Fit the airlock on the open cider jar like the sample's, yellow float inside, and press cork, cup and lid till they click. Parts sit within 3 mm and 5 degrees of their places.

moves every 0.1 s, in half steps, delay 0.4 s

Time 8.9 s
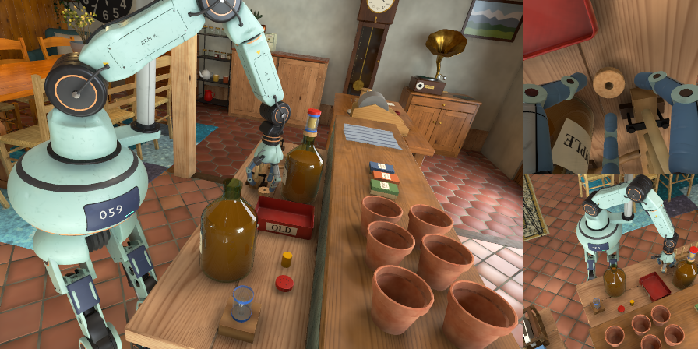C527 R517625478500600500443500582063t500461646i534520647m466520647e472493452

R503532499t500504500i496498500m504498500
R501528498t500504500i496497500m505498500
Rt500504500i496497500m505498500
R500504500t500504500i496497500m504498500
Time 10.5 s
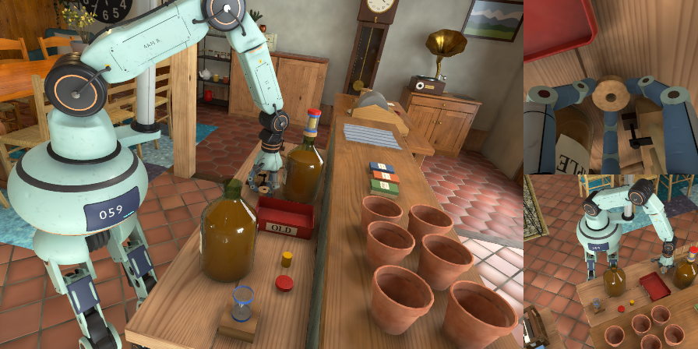C527 R517631478500600500444500583037t500473646i523514646m478512645e475497453

R495394434508500467500
R493402419507500465500
R488410411504500465500
R484420406498500476500
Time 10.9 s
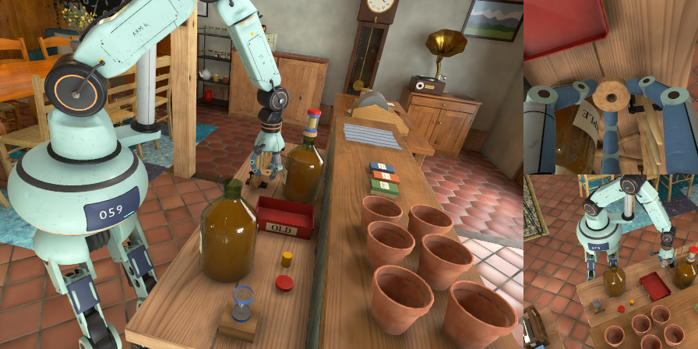C527 R518611474509600503444502583036t500474645i523515646m478513645e466484448

R483426401494502487500
R480434397490502497500
R476436392489502503500i458472463
R473442390489502514500
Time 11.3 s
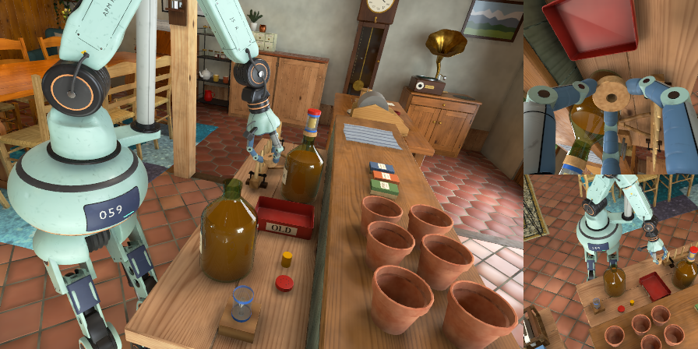C527 R516590456534594508446513583036t500474645i523515646m478513645e446466433

R468448390489502526500
R464454392494502534500
R460460392496502537500
R454466393500500535500
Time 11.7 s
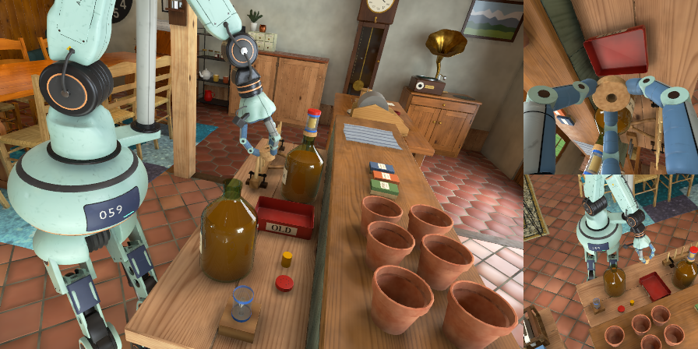C527 R511575433536593502447519583036t500474645i523514646m478513645e428458424

R452474401504500533500
R460490427503500523500
R472506453500500512500
R487508478
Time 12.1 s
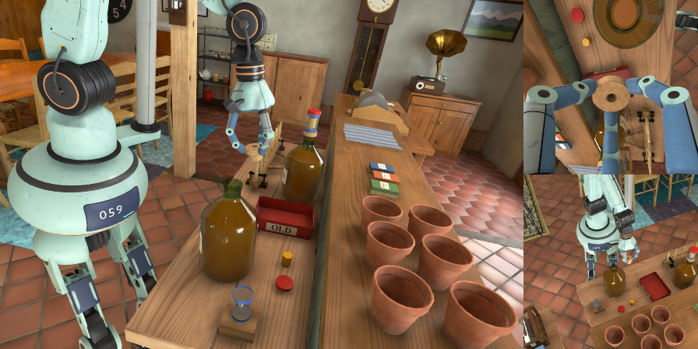C527 R502565409513599498444509582036t500474645i523514646m478513645e422456421

hold
R500500500
hold
R500502500
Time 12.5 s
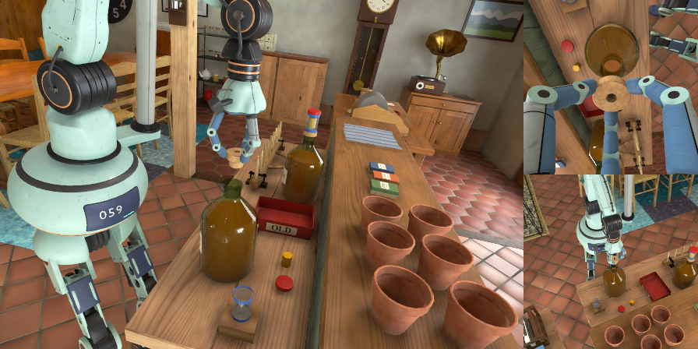C527 R494564395500600500444500583036t500474645i523514646m478513645e423457418

R500512500
R500522500
R497528501499500502500
R497532501
R499532502i458472462
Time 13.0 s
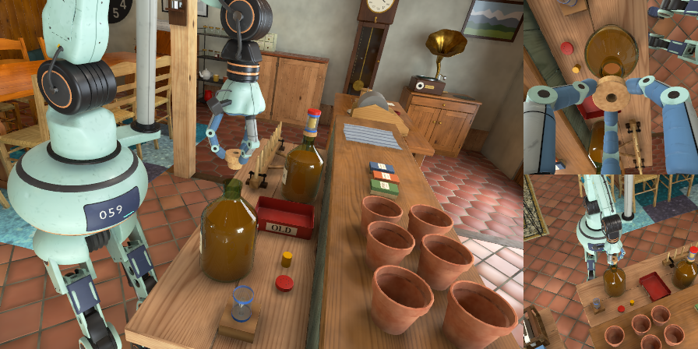C527 R493564394500600499444501583036t500474645i523514646m478513645e423457417

R500532500
R500530500
R500524500
R500518500
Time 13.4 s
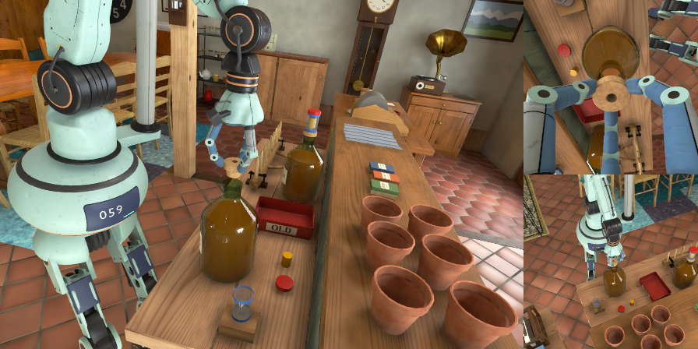C527 R493570394499600499443500582036t500474645i523514646m478513645e426458416

R500514500
Rm542477465
hold
hold
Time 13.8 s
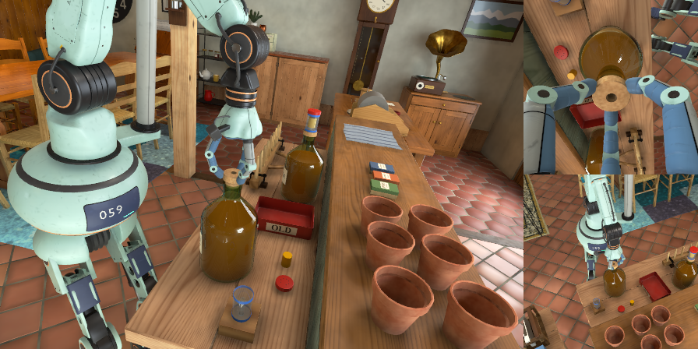C527 R493576394499600499443500582036t500474645i523514646m479513645e430459415

R499510502
R499518502
R499524502
R500528500i456475463m541475464
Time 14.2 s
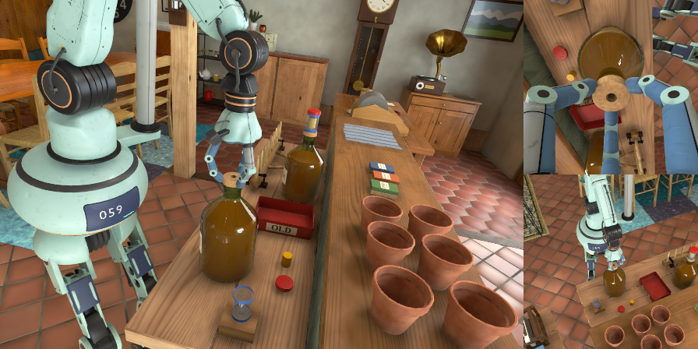C527 R493578394499600499444501583036t500474645i524513646m479513645e431460415

R499526502
R499524502
R499514502
R499504502
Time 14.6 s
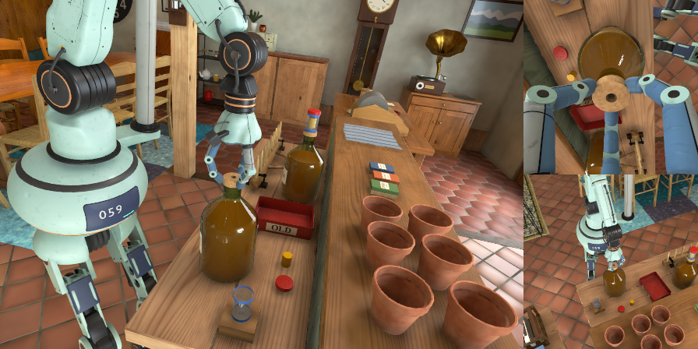C527 R493579394500600499444501583036t500474645i524513645m480513644e431460415

R500500500
R500496500
hold
hold
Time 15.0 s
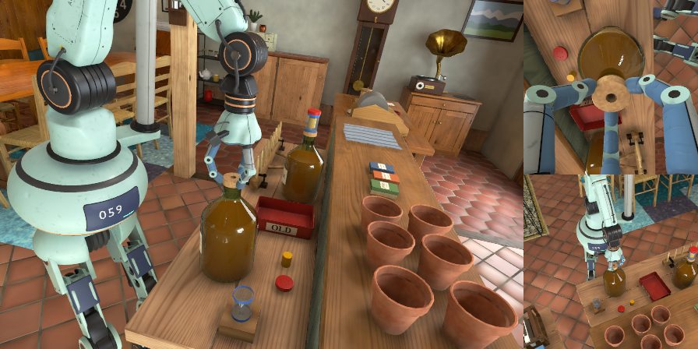C527 R493579394500600498443501582036t500473645i524513645m480513644e431460415

Rt500528486i464480476m534480476
Rt500510496i486492494m513492494
Rt500499500i501500500m499500500
R500492500t500497500i502501500m498501500
R503472495t500496500i503502500m497502500
R509454485499502497500t500493500i506504500m492505500
R523466451493506484500t500494501i506504500m491505501
R535490414488510469500i504503500m493503501
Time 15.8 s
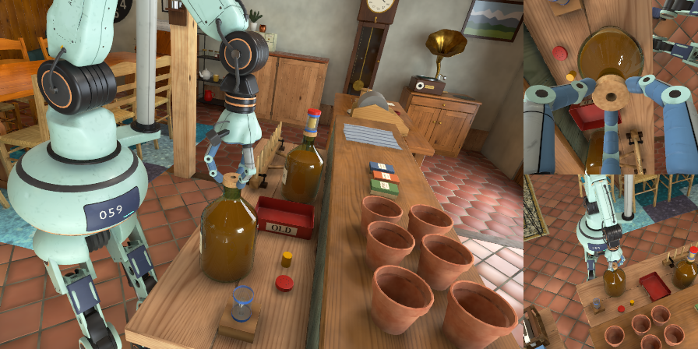C527 R493578394499600499443501582039t500472645i525514646m478513645e431460415

R536512398481514461500
R528528398478518459500t500499501
R521548403485522470500
R516566412496522491500
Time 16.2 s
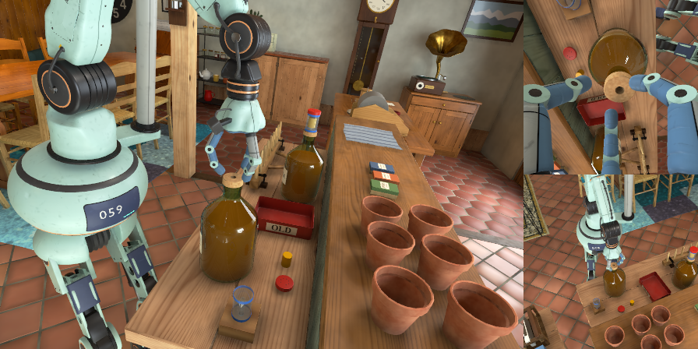C527 R496571389504600497445505584053t500465645i530517646m471517646e427458415

R513584424511522513500
R508598440524522531500
R504606458525518536500
R503604476523514532500
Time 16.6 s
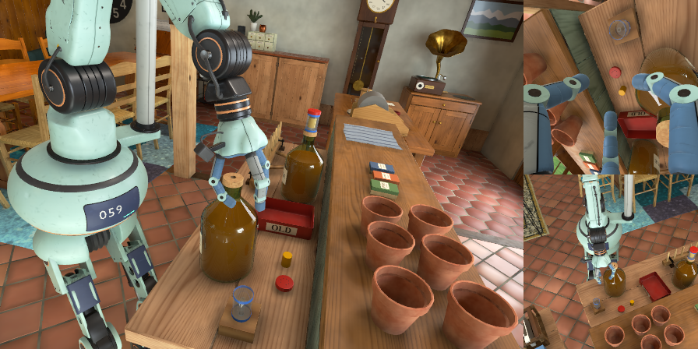C527 R503577367529594483461527588057t500463647i532518646m468518646e429460410

R502586489514508520500
R499564497
R497532501500500500500
hold
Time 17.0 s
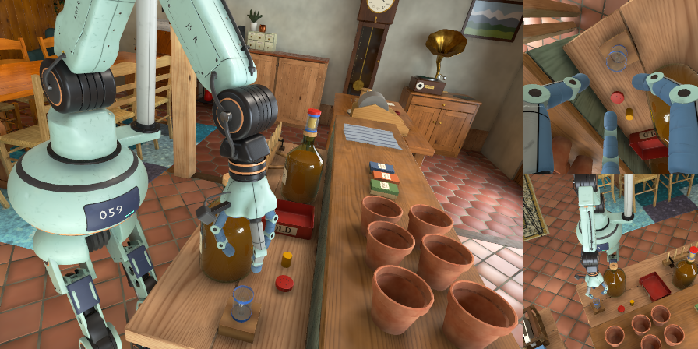C527 R505597354509599494471509595057t500463647i532518646m468518646e448475394

R500500500
hold
R500504500t500505500i497498501m504498500
R500516500
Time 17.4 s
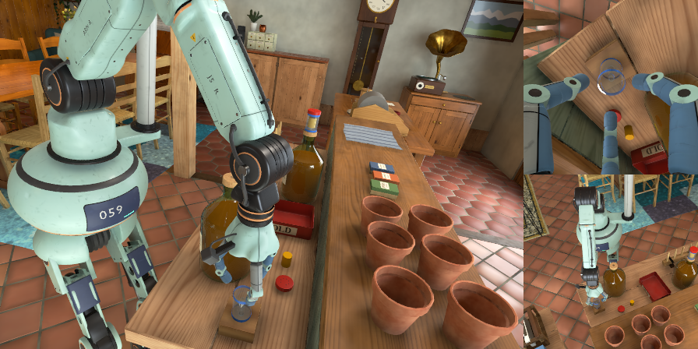C527 R505611353500600500475500597057t500463647i532518646m468518646e456486387

R500532500t500505500i496498500m504498500
R500540500t500505500i495497500m504498500
R497542501t500505500i495497500m504498500
R497538501t500505500m504498500
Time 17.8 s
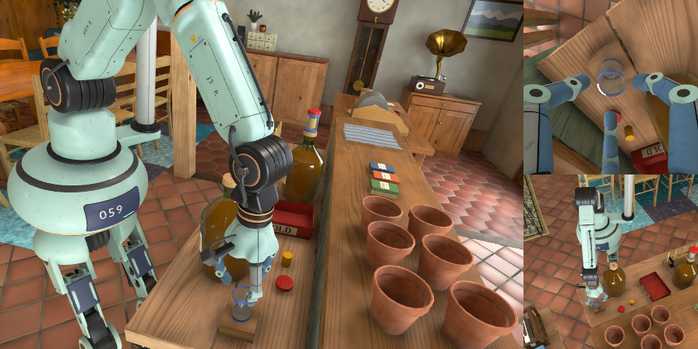C527 R505612353500600500474500597054t500466647i531518647m470517646e456486387

R498530499t500505500i495497500m504498500
R500518500t500505500i495497500m504498500
Rt500505500i495497500m504498500
Rt500501499i498499499m501499499
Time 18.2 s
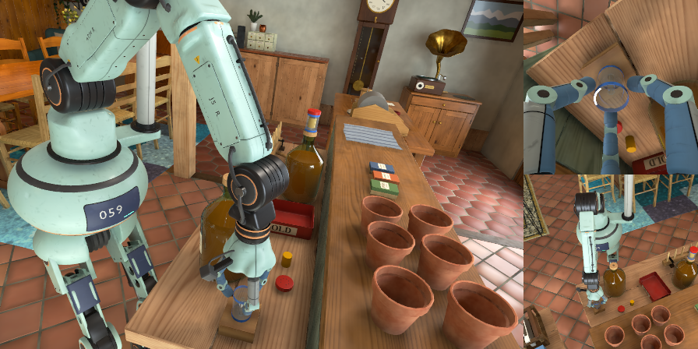C527 R504620353500600500474500597042t500472647i526515647m474515646e459491385

Rt500512495i485491493m514492494
Rt500523488i472484483m527484484
Rt500526487i469482480m530483481
Rt500521490i474485485m524486486
hold
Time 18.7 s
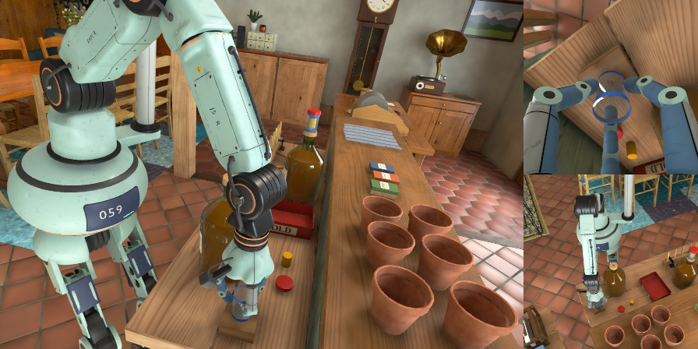C527 R504623353500600500474500597036t500475647i523513647m477513647e461493384

R500494500
R500472500i474486485
R500444500498500499500
R499412502493500491500
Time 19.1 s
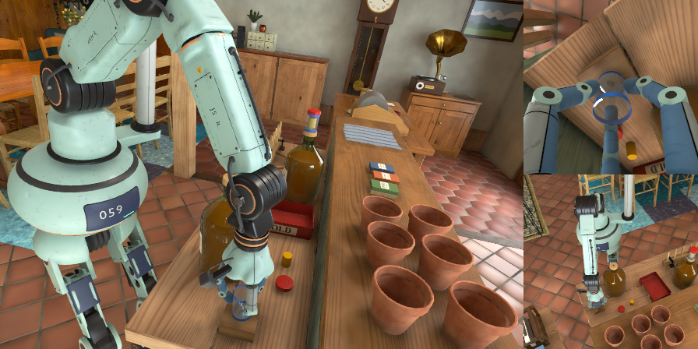C527 R504624353500600500474500597032t500477646i522512646m479513646e461493384

R498390508489500484500
R494380517481500473500
R491380527477500465500
R489384538476500462500
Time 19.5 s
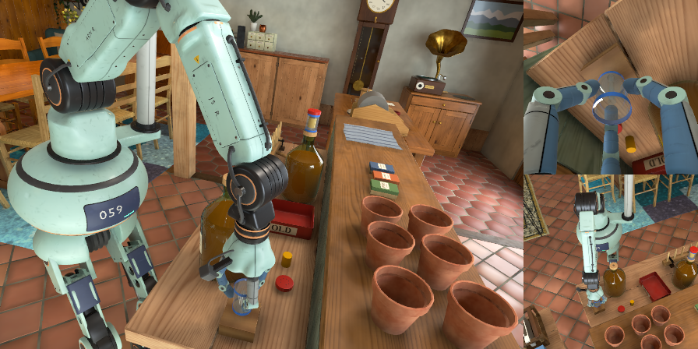C527 R504617353500600499474501597032t500477646i522512646m479513646e459489386

R487388546480500467500
R485394556496498488500
R486398566512498512500t500522489i471484482m527483484
R485406575522500530500t500525486i468482478m530481480
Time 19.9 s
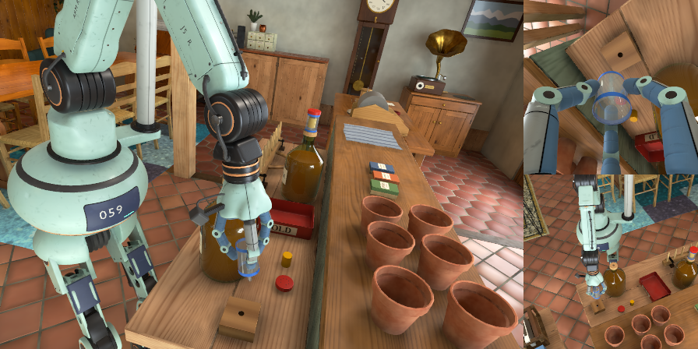C527 R504592356520597486476518595032t500477646i522512646m479513646e442469399

R483420583525500536500t500528485i465480475m532480477
R479434593524500538500
R477454593521500536500
R480482572514500523500t500527485
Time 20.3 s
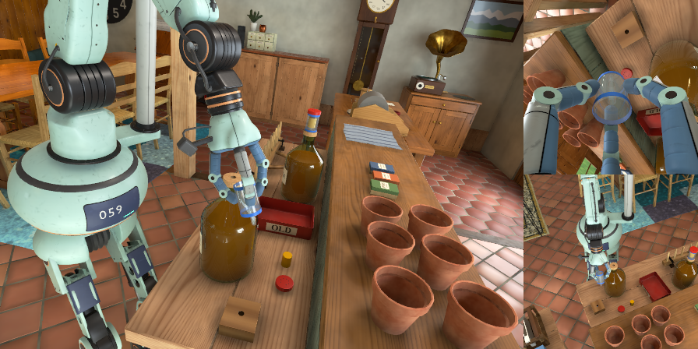C527 R500569368530594482478525594032t500477646i522512646m479513646e422457414

R487504546507500511500
R493510524t500525487i468482479m530481480
Rt500519491i475486485m524485486
hold
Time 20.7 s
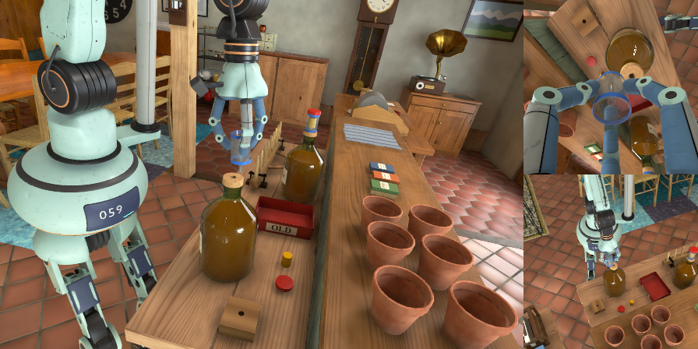C527 R495554388505600496475505597032t500478646i521512646m479512646e419456418

R500500500502498501500
hold
hold
R501510498
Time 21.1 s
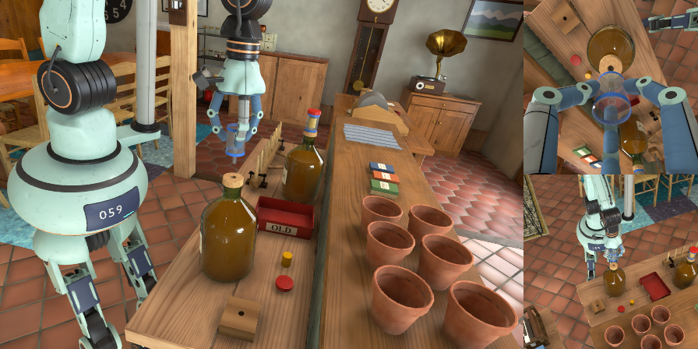C527 R493555394500600499475501597032t500477646i521512646m479512646e418456419

R499520497
R499528497
R499530497
R501532498
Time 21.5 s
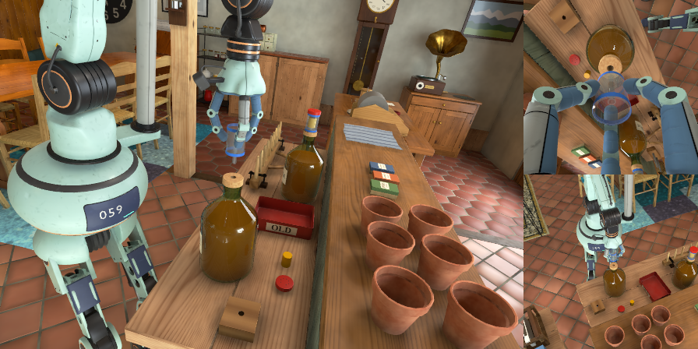C527 R493555394500600500474500597032t500477646i521512646m479512646e419456419

R500532500
R500528500
R500522500
R498518499
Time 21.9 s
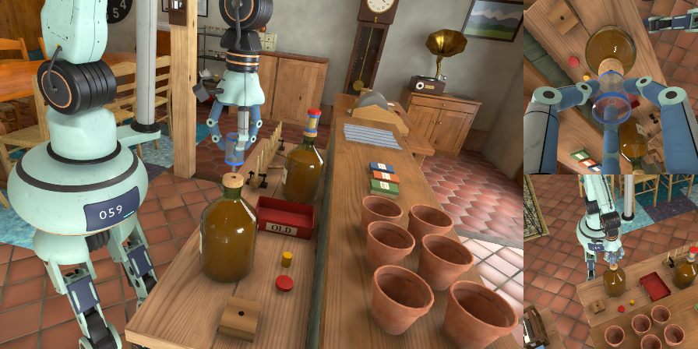C527 R493561394500600500474500597032t500477646i521512646m479512646e421456418

R500512500
R500506500
hold
hold
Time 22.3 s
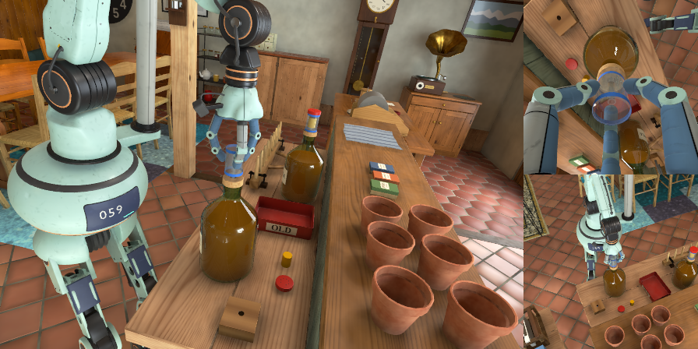C527 R493567394500600500474500597032t500477646i521512646m479512646e424457417

R500510500499500502500
R500522500
R500526500t500521490i473485484m525484485
R498530499t500524487i470483481m529483482
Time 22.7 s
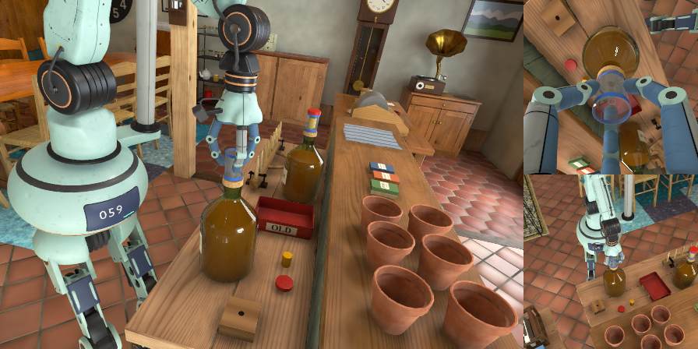C527 R493569394500600500474500597032t500477646i521512646m479513646e425458416

Rt500526486i467481479m532481480
Rt500527485i466480477m533481478
R500514500
R500504500
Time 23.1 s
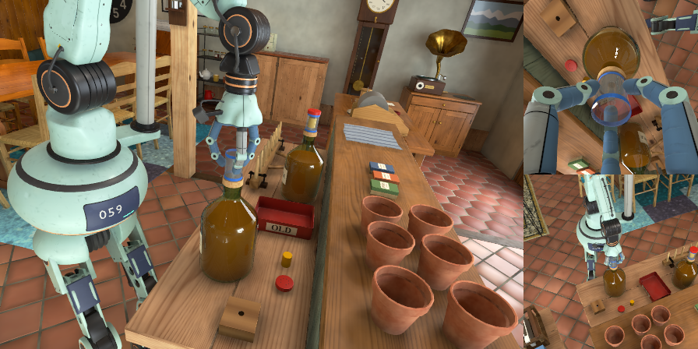C527 R493570394500600499474501597032t500478646i521512645m479513645e426458416

R500500500
R500496500500500500500
hold
Rt500524488i469481480m530482481
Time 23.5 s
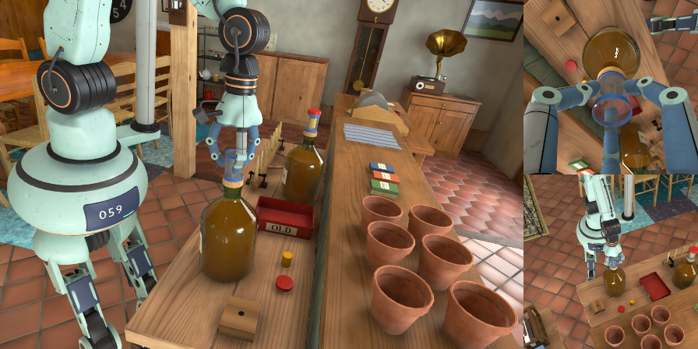C527 R493570393499600499474500597031t500478645i521513645m479513645e426458416

Rt500527485i466480476m533480477
hold
Rt500521490i473484484m526484485
Rt500507497i490494496m510494496
R498500499t500499500i501500500m499500500
R498498499t500497500i502501500m498501500
R500492500
R500470500
R505446496
R525442473496500491500
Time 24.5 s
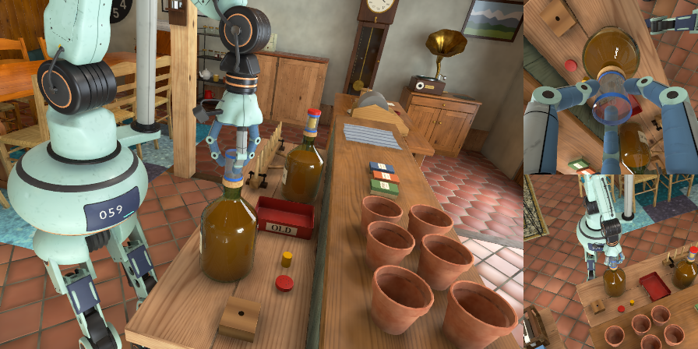C527 R493569393499600500474500597034t500477646i522513646m478514646e425458416

R550448448492500479500
R569440443486498466500m501499500
R575428456480496455500t500498501i499499500m500500501
R578418479477496449500t500497501i501500501m499500501
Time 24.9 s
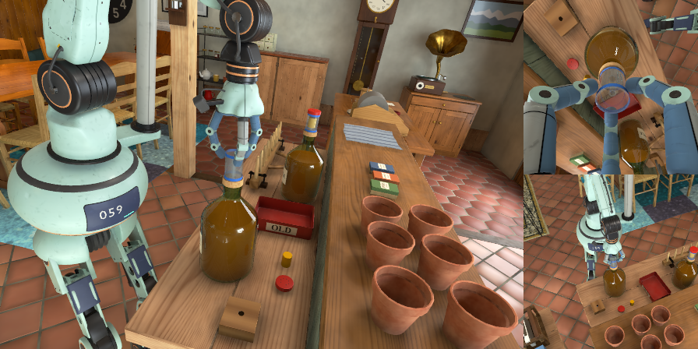C527 R493563393500600499474500597038t500475646i524515646m476514646e423457417

R575422503480496448500t500497501m498501501
R576458532486494457500
R574504551493494468500
R557560553500494481500t500499500
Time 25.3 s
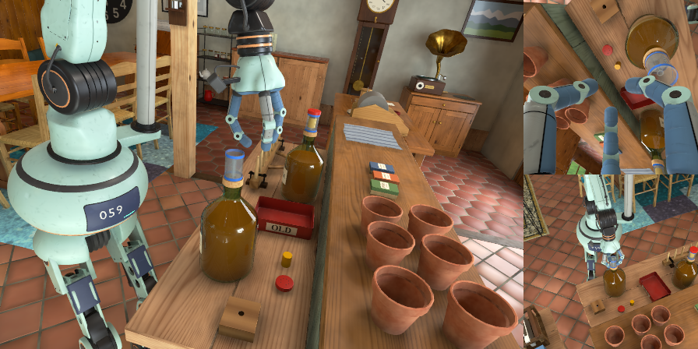C527 R507549382523597490474516595038t500474646i524514646m477514646e418456418

R537600543502494492500
R520620533503494502500
R511628525504494509500
R509626517507494527500
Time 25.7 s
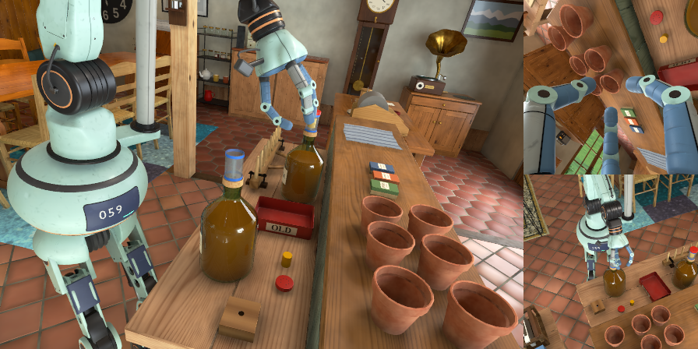C527 R524539387551584482479533592041t500472647i525514647m475515646e415455420

R509624512513494545500
R510622511515496553500
R508622507512496554500
R506624506511498548500
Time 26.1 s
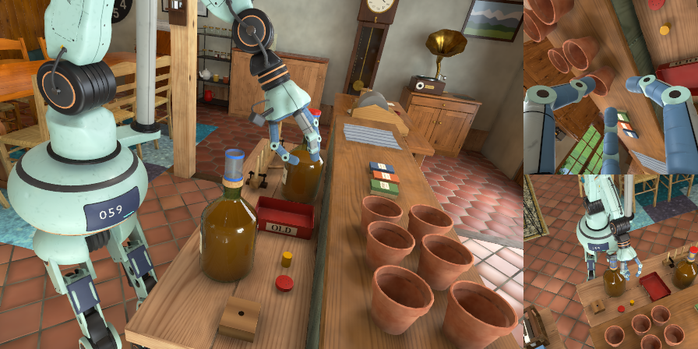C527 R530563395552584486475531592042t500471647i525514647m475515647e429459417

R504622505510500538500
R501620503505500522500
R500612500
R498590499
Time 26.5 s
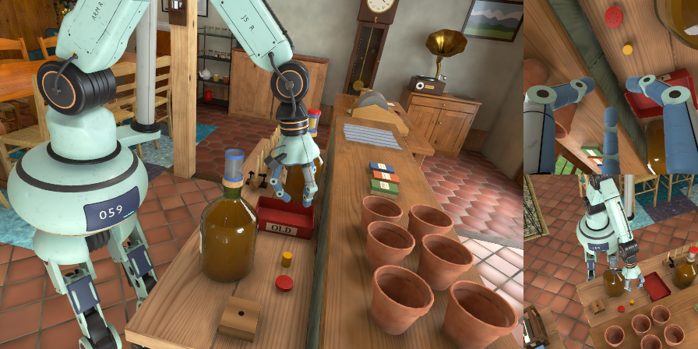C527 R531590397518598495463511592042t500471647i525514647m475515647e455473412

R497564501
R500534500
R500510500
hold
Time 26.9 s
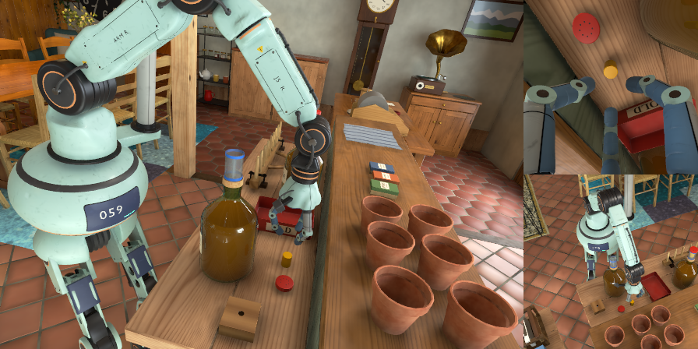C527 R531616398499600500462500593042t500471647i525514647m475515647e472492409

hold
R500512500t500505500i495497500m504497500
R500526500
R498530499t500505500i495497500m504497500
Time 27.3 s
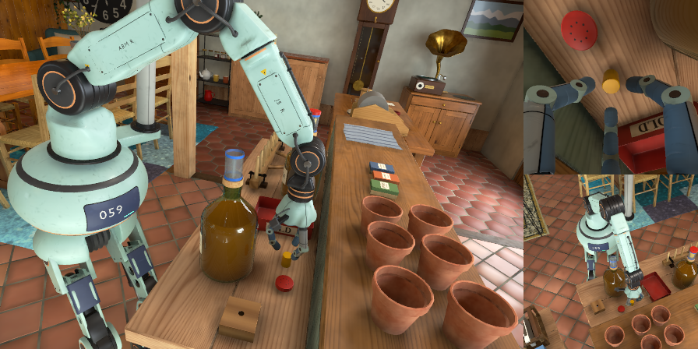C527 R531625398500600500462500593042t500471647i525514647m475515647e476497408

R498524499t500505500i495497500m504498500
R500514500t500505500i495497500m504498500
Rt500505500i495497500m504498500
Rt500505500i495497500m504498500
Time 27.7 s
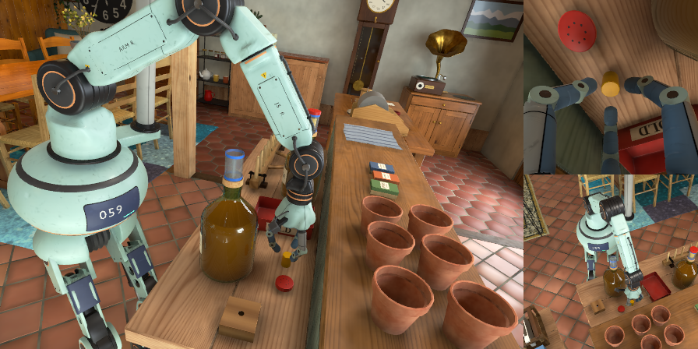C527 R531628398500600500462500593036t500474647i522513647m477513647e477499408

Rt500505500i495497500m504498500
Rt500501499i497499498m502499499
Rt500504498i493496496m506497497
Rt500507496i490494493m510494494
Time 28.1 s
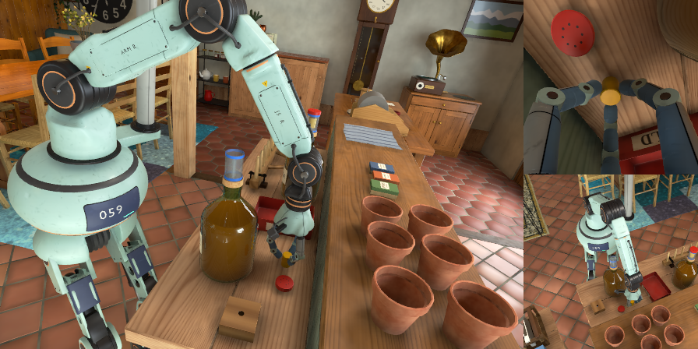C527 R531631398500600500462500593024t500480647i517510647m482511647e478501407

Rt500509496i488493494m511493494
R500494500t500508497i490494495m509494496
R500472500t500506497i492495496m507496497
R500444500
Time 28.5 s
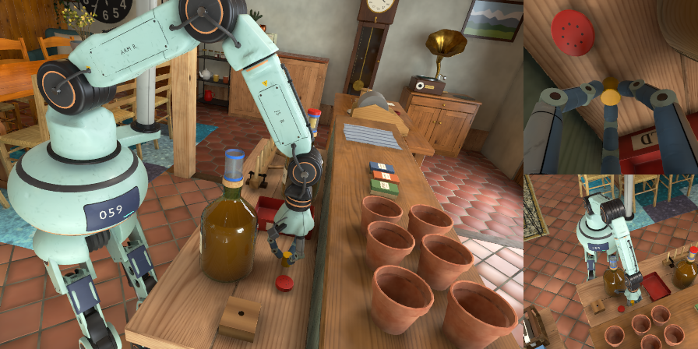C527 R531631398500600500462500593021t500481647i515509647m483510647e478501407

R500416500t500505498i493496497m506496497
R499396497501498498500i494496497
R499386495498498487500m505497498
R495380492494500475500t500505498i494497497
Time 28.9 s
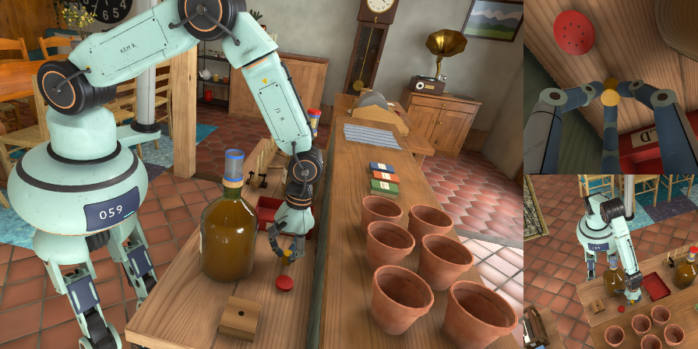C527 R531629398500600500462500593020t500482646i515508646m484509646e477499408

R490380489491500464500i494497498
R489380484487500455500
R485382479484500453500i495497498m504497498
R481386473485500456500
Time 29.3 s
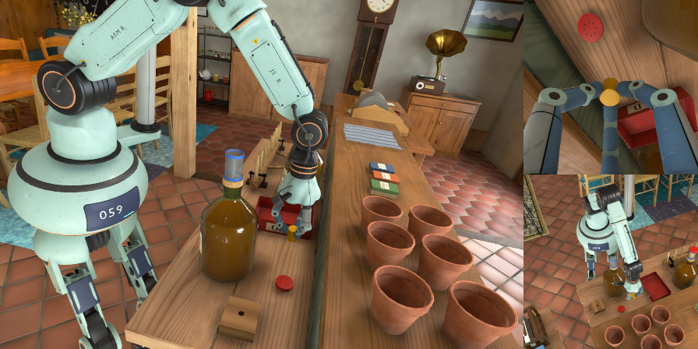C527 R531607397505600499462503592020t500481646i515508646m484509646e467485409

R475392464488502469500
R465400453492502490500
R450414447500502516500
R431430452508502537500
